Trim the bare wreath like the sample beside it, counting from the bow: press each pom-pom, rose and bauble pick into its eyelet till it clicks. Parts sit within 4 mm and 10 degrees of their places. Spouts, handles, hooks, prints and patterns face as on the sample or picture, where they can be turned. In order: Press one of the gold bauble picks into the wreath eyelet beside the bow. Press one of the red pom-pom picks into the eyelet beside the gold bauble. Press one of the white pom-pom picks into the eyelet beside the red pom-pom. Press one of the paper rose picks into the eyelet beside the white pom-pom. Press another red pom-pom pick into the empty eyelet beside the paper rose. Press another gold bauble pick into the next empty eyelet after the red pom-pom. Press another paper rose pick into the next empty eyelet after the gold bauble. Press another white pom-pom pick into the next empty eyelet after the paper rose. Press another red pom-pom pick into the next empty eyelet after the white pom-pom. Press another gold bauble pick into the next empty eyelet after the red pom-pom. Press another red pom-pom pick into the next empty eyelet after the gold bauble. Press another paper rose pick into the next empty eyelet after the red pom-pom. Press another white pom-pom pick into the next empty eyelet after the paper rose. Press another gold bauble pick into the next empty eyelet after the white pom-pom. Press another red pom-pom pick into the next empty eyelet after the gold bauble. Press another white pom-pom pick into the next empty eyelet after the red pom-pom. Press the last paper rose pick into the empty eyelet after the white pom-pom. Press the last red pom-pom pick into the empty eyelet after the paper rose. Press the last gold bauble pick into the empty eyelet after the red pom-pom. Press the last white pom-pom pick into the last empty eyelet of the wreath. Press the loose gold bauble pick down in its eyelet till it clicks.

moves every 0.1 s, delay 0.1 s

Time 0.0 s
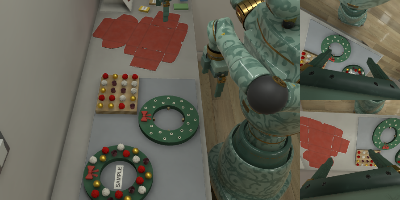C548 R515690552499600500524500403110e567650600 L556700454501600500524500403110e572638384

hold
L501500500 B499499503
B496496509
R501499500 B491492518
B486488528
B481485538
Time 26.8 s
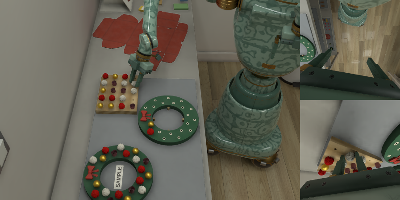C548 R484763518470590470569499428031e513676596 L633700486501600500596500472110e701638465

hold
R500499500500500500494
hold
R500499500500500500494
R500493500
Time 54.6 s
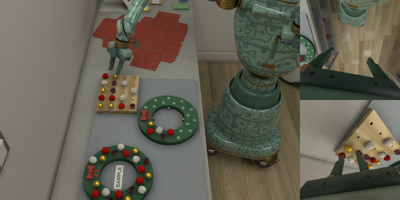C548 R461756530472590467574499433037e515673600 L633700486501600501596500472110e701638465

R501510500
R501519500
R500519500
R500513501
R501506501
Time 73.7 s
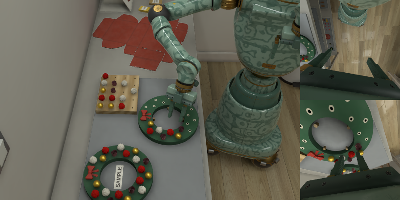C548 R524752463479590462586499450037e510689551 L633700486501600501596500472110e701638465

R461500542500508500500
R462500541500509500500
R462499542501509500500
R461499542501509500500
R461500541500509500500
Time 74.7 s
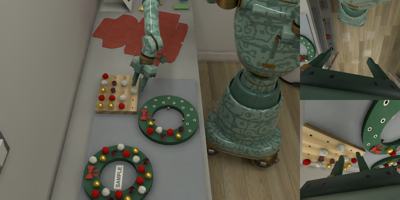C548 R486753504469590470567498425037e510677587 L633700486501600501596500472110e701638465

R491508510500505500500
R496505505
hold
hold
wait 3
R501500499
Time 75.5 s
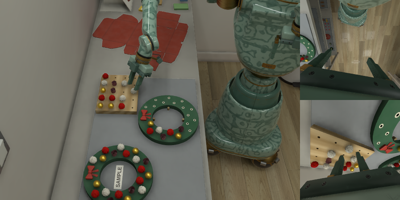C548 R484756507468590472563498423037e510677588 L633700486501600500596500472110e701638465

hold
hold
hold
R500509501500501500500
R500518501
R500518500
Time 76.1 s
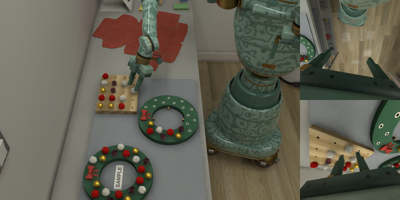C548 R484758507468590472563498422037e510678586 L633700486501600500596500472110e701638465

R500513500
hold
R501502501
hold
R501500500500500500494
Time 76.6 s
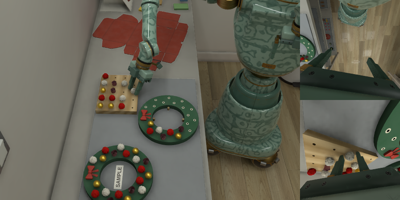C548 R484763506468590472563498422037e509679585 L633700486501600500596500472110e701638465

R500499500
R500499500500500500494
hold
R500499500500500500494
hold
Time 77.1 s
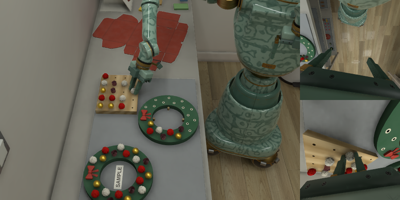C548 R484763506468590472562498422024e509679585 L633700486501600500596500472110e701638465

R500499501500500501494
R501500501
R501497501500500500494
R500490500
R501481499500500500494
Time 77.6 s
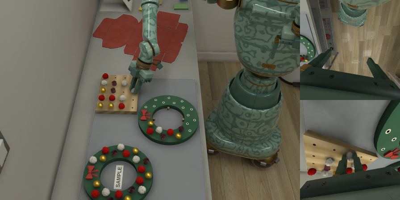C548 R484762506467590472562499422019e510678586 L633700486501600501596500472110e701638465

R503472498
R511470490500500500504
R524475478
R535484467
R541492462
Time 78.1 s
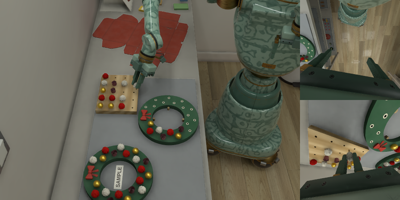C548 R491750500467590472563499422018e509679583 L633699486501600500596499472110e701638465

R543498462e495512460
R544500462
R543499461
R544500462
R543499461
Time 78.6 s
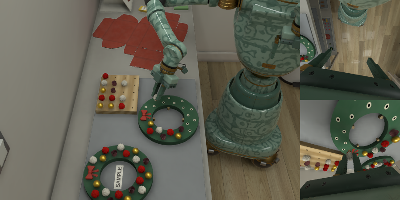C548 R513749480467590473562499422018e508685559 L633700486501600500596499472110e701638465

R543499462
R543500462
R543501463e518505450
R538505467
R530510474
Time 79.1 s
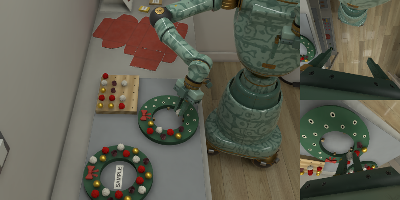C548 R536749460467590473562499422018e516689533 L633700486501600500596499472110e701638465

R520514483
R511514491
R505511496
hold
hold
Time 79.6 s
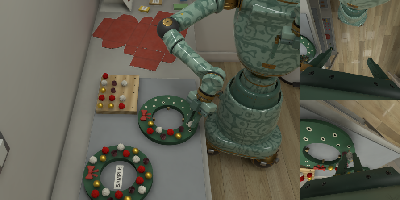C548 R543755453468591473562499422018e521693527 L633700486501600500596499472110e701638465

hold
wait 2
R500499502
hold
hold
R500500500
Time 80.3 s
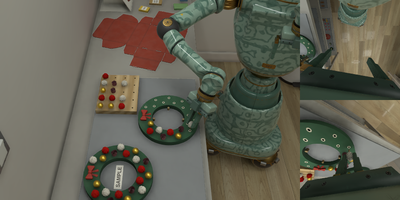C548 R543755453468591472562499422018e520693527 L633700486501600501596500472110e701638465

hold
R500500500
R500503500
R500506500
R500509500
R500510500
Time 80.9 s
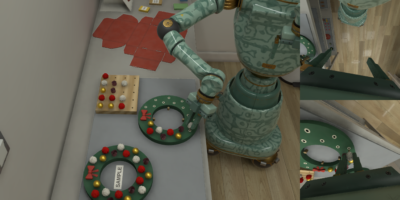C548 R543758453468591473562499422018e521694527 L633700486501600501596500472110e701638465

R500511501
R500513501
R500515501
R501514500
R500514501
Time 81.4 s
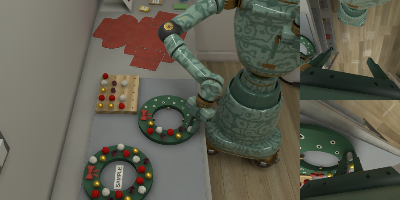C548 R543763453467590472562498422018e522697527 L633699487500600500596500472110e701638465

R500515501
R500506501
R500496501
R500494501
hold
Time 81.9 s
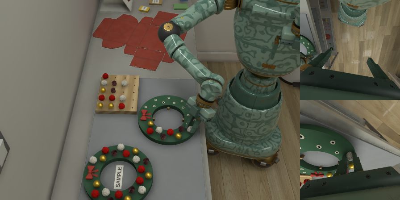C548 R543763453468591472562498422018e521697527 L633700486501600501596499472110e701638465

hold
R500497501
hold
hold
R500500501
R500503501501500501511
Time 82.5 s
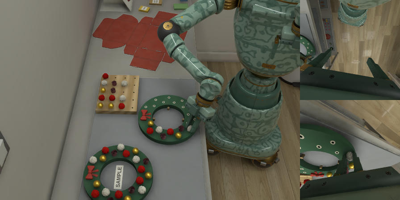C548 R543762453469591472562497422018e521697527 L633699486501600500596500472110e701638465

hold
hold
hold
R501499500
R501492500
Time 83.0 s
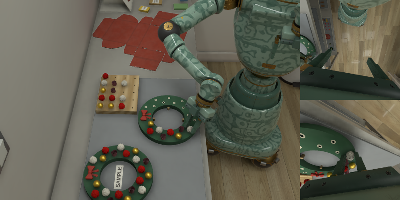C548 R543763453468591473562499422029e522697527 L633700486501600501596500472110e701638465

R499483501500500500508
R493476506500499500500
R484475513
R472483524500499500500
R461491532500498500500e478487542
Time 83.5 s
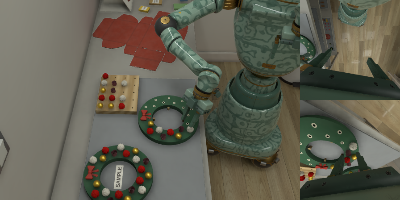C548 R537753458468591472564498423037e516692535 L633700486501600501596500472110e701638465

R456498536
R456499537500499500500
R456500538500499500500
R456500537500498501500
R457500536
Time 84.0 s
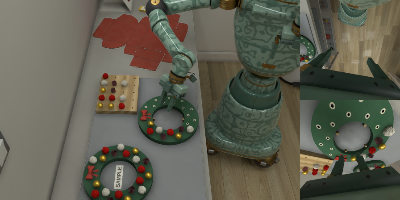C548 R513752477469590471566498425037e508686561 L633700486501600501596500472110e701638465

R456499537500499500500
R456499537501499500500
R456499537501498500500
R456500537500498500500
R456499537
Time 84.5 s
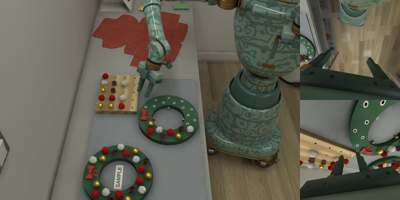C548 R490752497469590470568499427037e509679582 L633700486501600501596500472110e701638465

R457499537500499500500
R456499537500498500500
R457500537
R457500536500498501500e505496516
R457499536e504499512
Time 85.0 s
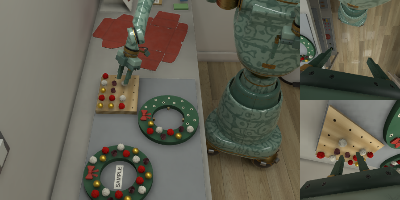C548 R467752516470590469570499429037e512675594 L633700486501600501596500472110e701638465

R459499534500498500500
R465502530
R473505524500498500500
R483507515
R490508509500499501500
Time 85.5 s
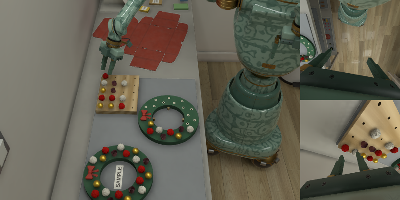C548 R450754530471590468572498431037e512675595 L633700486501600501596500472110e701638465

R496505504
hold
R500500500
hold
R500501500
R501509500
R502518499
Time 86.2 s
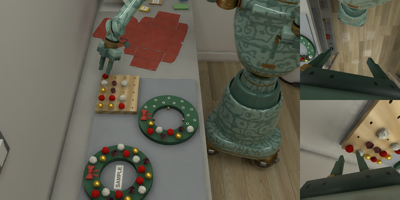C548 R449756531470590468572499431037e512676594 L633700486501600500596500472110e701638465

R501518499
R500513500
R500506501
hold
hold
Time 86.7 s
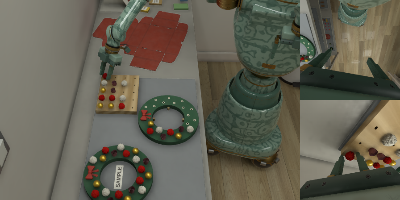C548 R449763530471590468572499431037e511677591 L633700486501600500596500472110e701638465

R501499500501500500494
hold
R500500500500500500494
hold
R500500500500500500494
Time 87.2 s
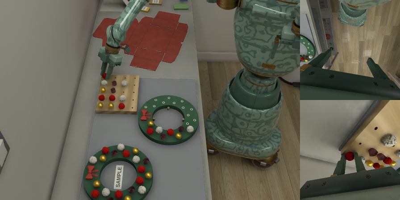C548 R449763530471590468572499431026e511677591 L633700486501600500596500472110e701638465

hold
R501498500500500500494
R501493500
R500486500500500500494
R502477499500498500500
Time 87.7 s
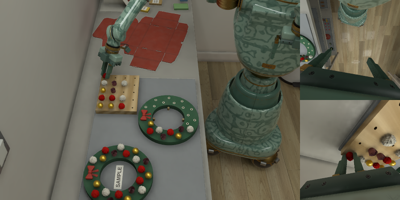C548 R449762530471590468572499431019e511676592 L633700486501600501596499472110e701638465

R506470496500496500494
R519472486500495500500
R533479476500495500504
R542489469500495500500e502500505
R544496467500495499500
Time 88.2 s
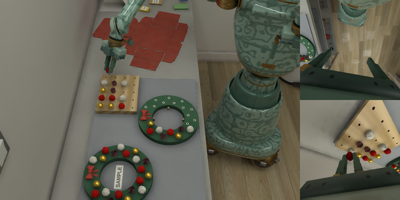C548 R459749523472590466577500436018e513673597 L633700486501600501596499472110e701638465

R545499466500495499500
R545500467500495500500
R546500466499495500500
R546500466499495499500
R546500466500495499500
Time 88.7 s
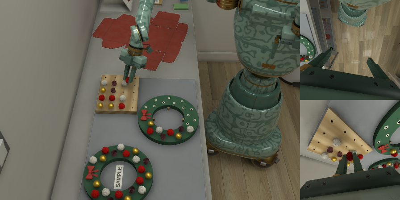C548 R483749505476590464583499444018e511676591 L633700486501600500596499472110e701638465

R546500467500495500500
R546500466500494500500
R545500466500494500500
R546499466500495500500
R546499467500495500500e497511463
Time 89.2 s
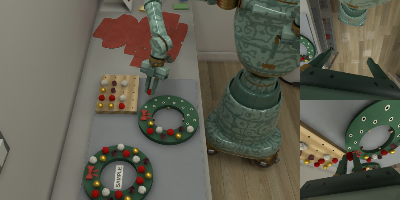C548 R507749487480590462588499452018e508682576 L633700486501600500596499472110e701638465

R545499466499495500500e499510461
R545500466499495500500e502510457
R546501467500495499500
R544501468500495500500
R537507473500495500500
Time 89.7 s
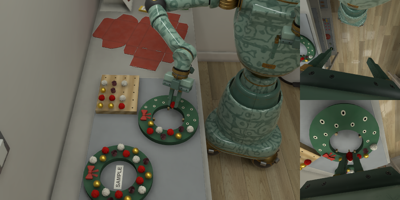C548 R531749470484590460592499460018e509687554 L633700486501600500596499472110e701638465

R528512480500495500500
R517515489500496500500
R508513495500497500500
R503508499
R501502500
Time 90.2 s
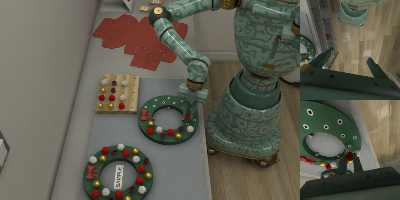C548 R542755462486590460594499466018e512692545 L633700486501600500596499472110e701638465

hold
hold
R500502500
R500506500
R500509501
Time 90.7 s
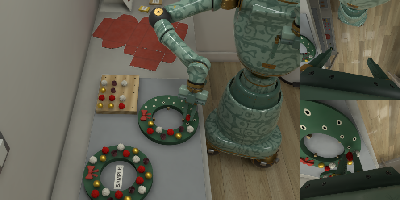C548 R542757462486590460594499466018e512693545 L633700486501600501596500472110e701638465

R500510501
R501511501
R501513500
R500515501
R500515501
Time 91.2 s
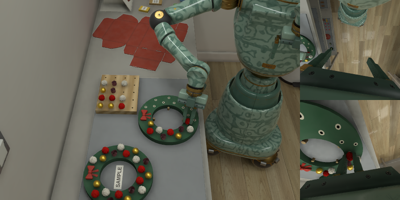C548 R542763462486590459594499466018e513695544 L633700486501600500596500472110e701638465

R500514501
R500515501
R500506502
R500496502502499499500
R500493501
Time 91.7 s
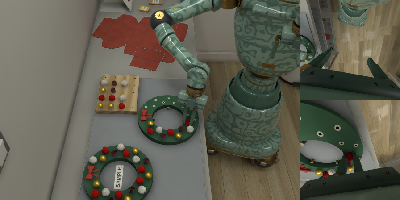C548 R542763462486590459594499467018e513696545 L633700486501600501596500472110e701638465

R500493501
hold
hold
hold
hold
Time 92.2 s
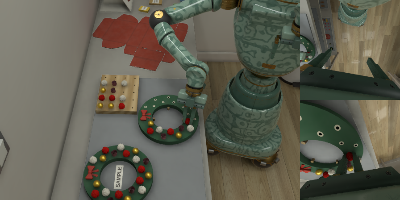C548 R542762462488590459594498467018e513695545 L633700486501600501596500472110e701638465

R500500501
R500502500500500502511
R500502500
hold
R500500501500500500500
R500499501
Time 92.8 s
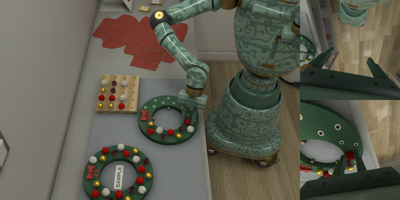C548 R542762462487590459594499467029e513695545 L633700486501600500596500472110e701638465

R500492501
R499483501500500500508
R492477505500502500500
R482476510500503500500
R469483516500503500500
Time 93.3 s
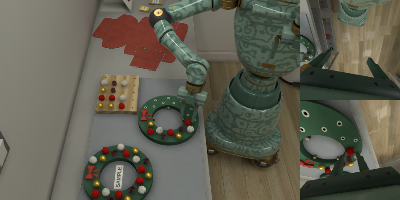C548 R539755463486590459594499465037e511691549 L633700486501600501596500472110e701638465

R458492521500503500500
R452498523500504500500
R452500523500504500500
R453500524500504500500
R453500524500503501500
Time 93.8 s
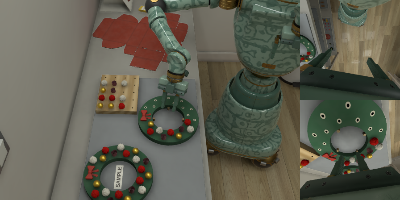C548 R517752474484590460591498460037e508686566 L633700486501600501596500472110e701638465

R453499524501503501500
R452499524501504500500
R454500523500504500500
R453500524500504500500
R453499524500503500500
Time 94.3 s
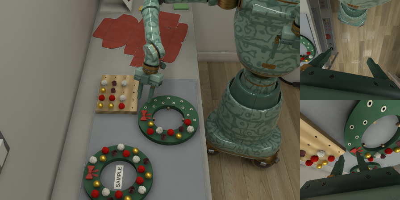C548 R492752486481590461589499454037e508681577 L633700486501600501596500472110e701638465

R452499524500504500500
R453499524500504501500
R453499523500503501500
R453499523500503500500
R454500523500504500500
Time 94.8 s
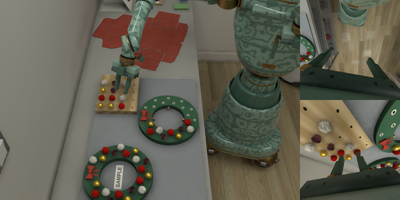C548 R466752498478590462586499449037e509680581 L633700486501600500596500472110e701638465

R460502520500504501500
R469505516500503501500
R479507511500503501500
R488508507
R495505503500501500500
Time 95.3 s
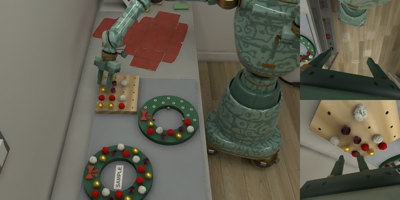C548 R449755507476590464582499443037e508682578 L633700486501600500596500472110e701638465

hold
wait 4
R501500500
hold
hold
hold
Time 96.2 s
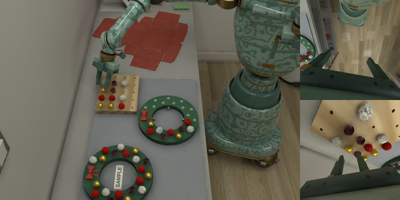C548 R449756507476590464582499443037e508682578 L633700486501600500596500472110e701638465

R501509500
R501517500
R500518500
R500513500
hold
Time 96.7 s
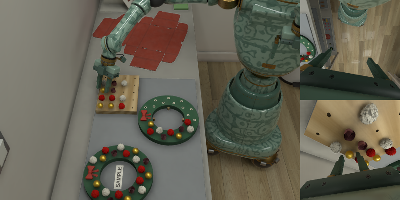C548 R449763507476590464582499443037e508685575 L633700486501600501596500472110e701638465

R500501501
hold
R501500500500500500494
hold
R500499500500500500494
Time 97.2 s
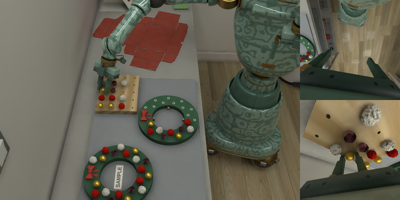C548 R449763507476590464582499443031e508685575 L633700486501600500596500472110e701638465

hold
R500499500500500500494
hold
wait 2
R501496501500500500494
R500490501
